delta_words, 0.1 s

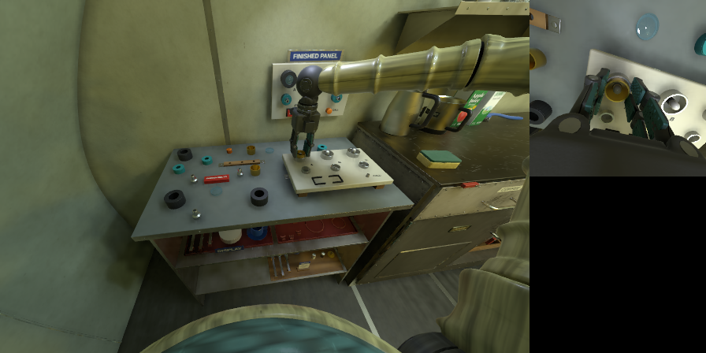R 135 354 576, -1 100 0, 99 1 14, 38. Base. Head -8 40. Camera 437, 0 64 76, 100 0 0

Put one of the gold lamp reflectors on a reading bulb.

R near 1 open 13 B500500500
